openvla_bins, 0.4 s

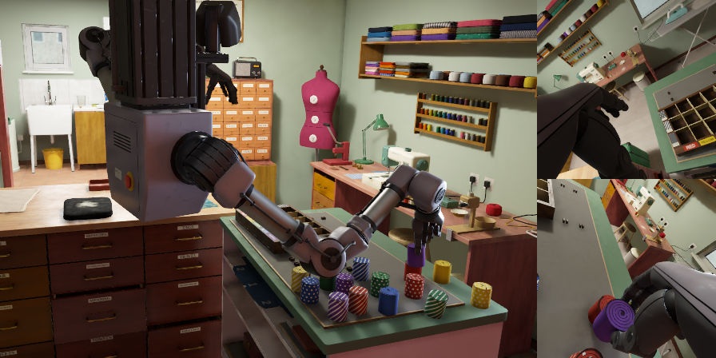R 421 191 1403, -2 97 24, 37 -21 90, 34, tips 15 22 124, 23 73 125, 5 69 125, -12 43 55, -28 40 51. L -173 -280 1808, -3 97 24, -82 11 -56, 96, tips 15 12 123, 26 -105 124, 5 -106 125, -16 -106 122, -40 -102 103. Base. Camera 1545, 3 -97 -24

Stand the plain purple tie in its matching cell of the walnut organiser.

128 128 128 128 128 128 52 128 128 128 128 128 128 128 128 128 128 128 128 128 128 128 128 128 128 128 128 128 255 128 128 128 128 128 128 128 128 128 128 128 128 128 128 128 103 203 128
